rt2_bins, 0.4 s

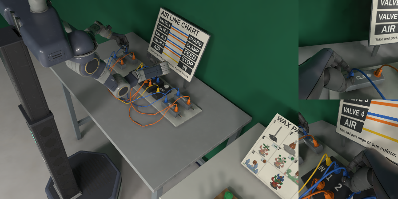R 598 17 927, -23 55 -80, 90 43 3, 2, tips 15 35 124, 16 59 125, 6 45 62, -10 43 56, -22 42 51. L 614 319 928, 9 -62 -78, -100 -9 -4, 2, tips 16 -35 124, 16 -59 125, 7 -45 62, -10 -43 55, -22 -42 51. Base. Camera -237 -1024 1980, 45 56 -70, 79 -61 1

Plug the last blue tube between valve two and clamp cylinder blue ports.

0 128 128 127 128 128 128 255 129 135 124 129 121 124 128 128 128 128 128 128 128 128 128 128 128 127 128 128 128 255 129 119 123 130 137 123 128 128 128 128 128 128 128 128 128 128 128 128
